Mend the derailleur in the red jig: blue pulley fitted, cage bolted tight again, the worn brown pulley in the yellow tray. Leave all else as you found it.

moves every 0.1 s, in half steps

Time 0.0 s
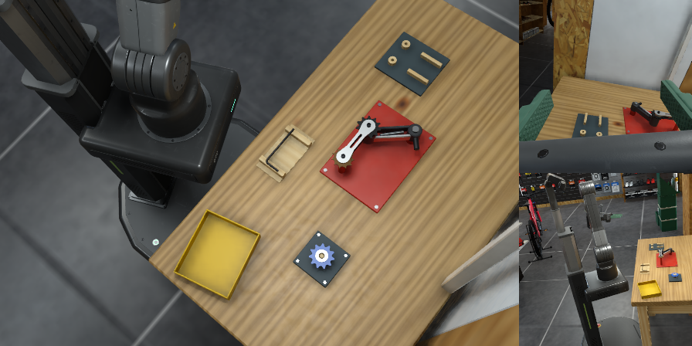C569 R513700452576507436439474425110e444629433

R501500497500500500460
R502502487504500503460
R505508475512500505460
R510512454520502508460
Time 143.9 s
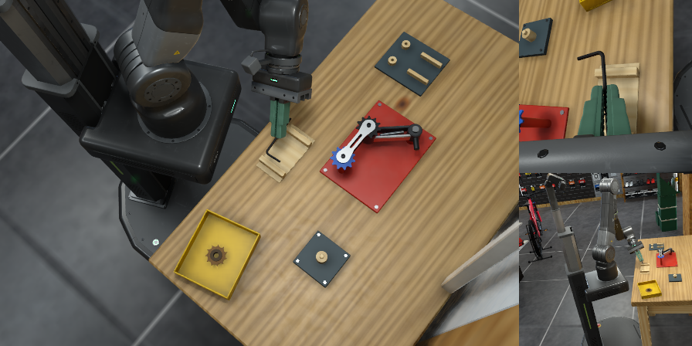C569 R488758364489569429421537549003e473629408

R500538500503522476500
R500534500502514483500
R497530499503506492500
R497518499
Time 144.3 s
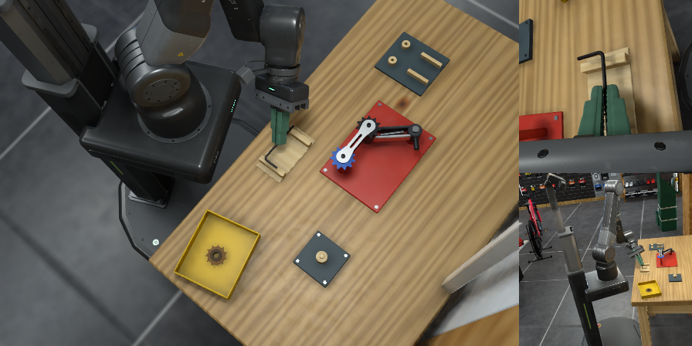C569 R487766364490572431433546558003e482634410

R500506500
hold
hold
R500504500498500496500
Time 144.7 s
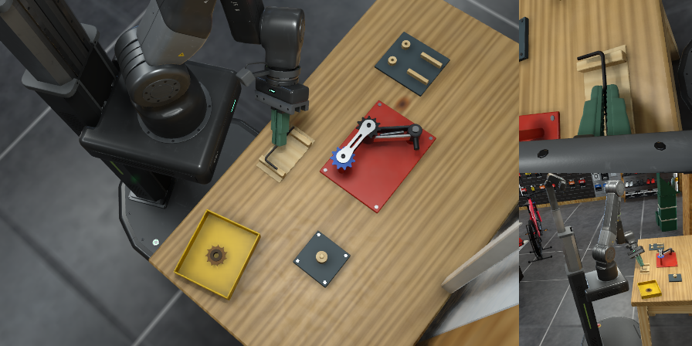C569 R488767364490572432433546558003e483634410

R500510500
R500514500499500498500
R500512500
R499506498
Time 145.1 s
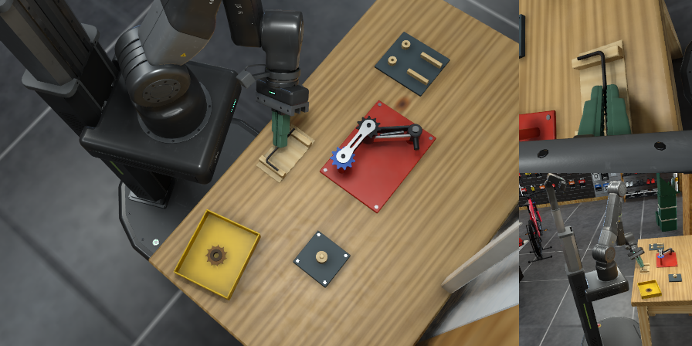C569 R488769364491572431434547558003e487637411

hold
hold
hold
R498500501499500498510
hold
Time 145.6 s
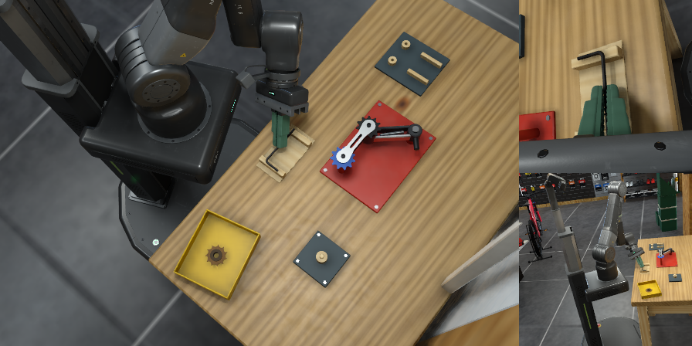C569 R488769364491572431434548558003e487637411

hold
hold
hold
hold
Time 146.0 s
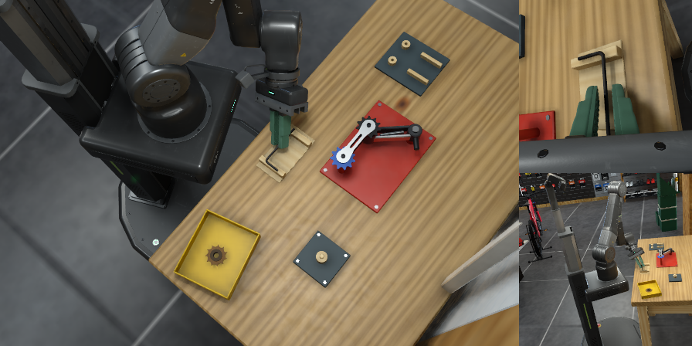C569 R488769364492572431434548558013e487637411

R496492500
R491478505
R492458506500500500540
R498440505500500500540
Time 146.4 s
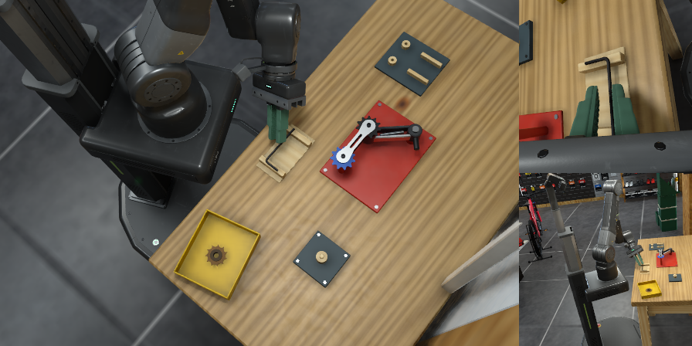C569 R487763366492572431434548558013e480633411

R510428511498500501540
R523420522498500501540
R531418529500500500521
R533422528
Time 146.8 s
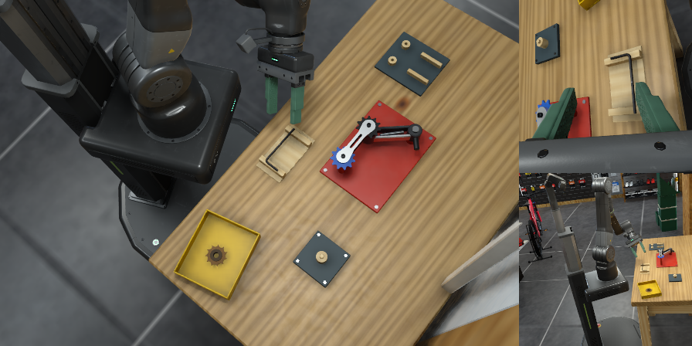C569 R492746371492572431434548558060e458623404

R530436523
R522454516
R514472509
hold
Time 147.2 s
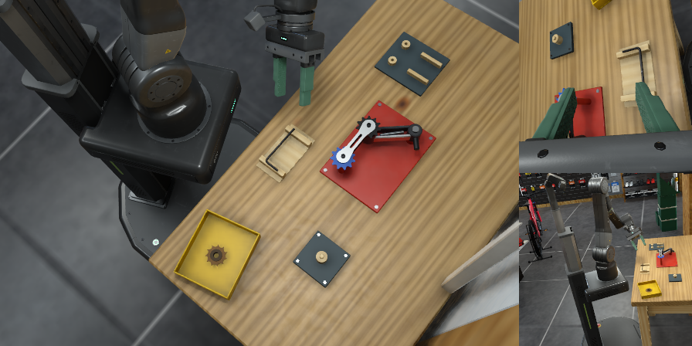C569 R496737374492572431434548558060e449621401

hold
R500500500
hold
hold
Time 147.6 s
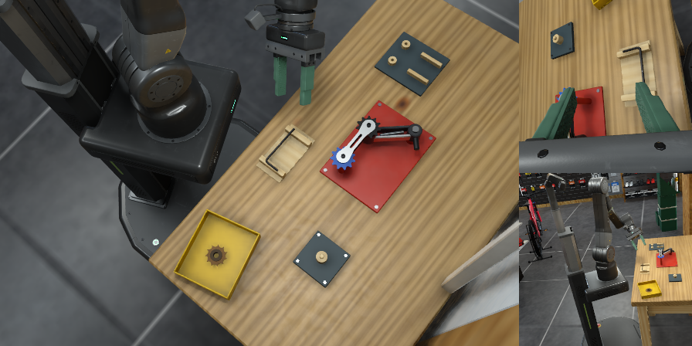C569 R496737374492571431434548557060e449621401

hold
hold
hold
hold
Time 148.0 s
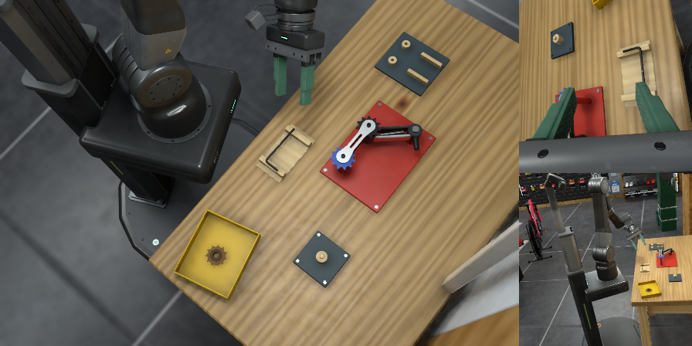C569 R496737374492571430434548557060e449621401

done
